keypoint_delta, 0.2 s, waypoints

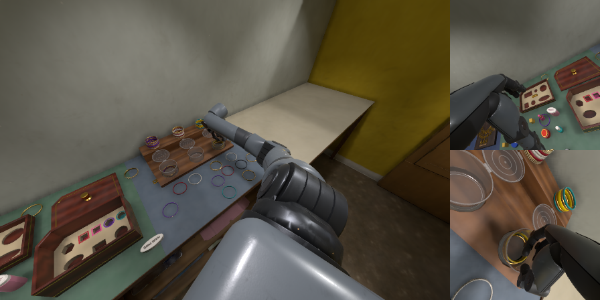R -17 575 697, 45 89 -9, -59 37 71, 5, tips 17 31 108, 25 61 109, 6 44 75, -13 40 66. L -554 247 -18, 0 100 0, 81 0 -59, 96, tips 17 13 122, 29 -106 123, 6 -107 125, -18 -107 121. Base. Head -54 43. Camera 630, 0 68 73, 100 0 0

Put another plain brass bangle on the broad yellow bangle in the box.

R500494500498501502504498496t500500500i500500500m500500499r500500500 L500500500 B500500500
